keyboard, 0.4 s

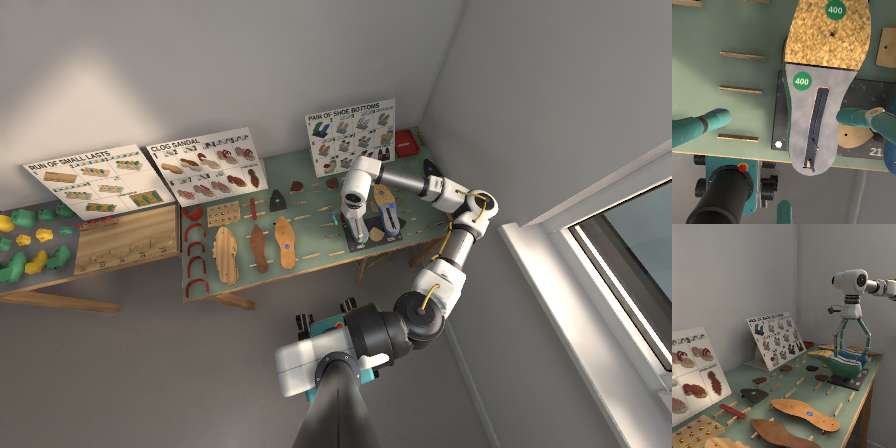R 57 920 401, 1 100 2, 99 0 -16, 113, tips 0 -63 200, 54 31 200, -55 32 200. Base. Camera 1880, 0 91 40, 100 0 0

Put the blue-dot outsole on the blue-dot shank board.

> a93 f19 w14 e18 j1
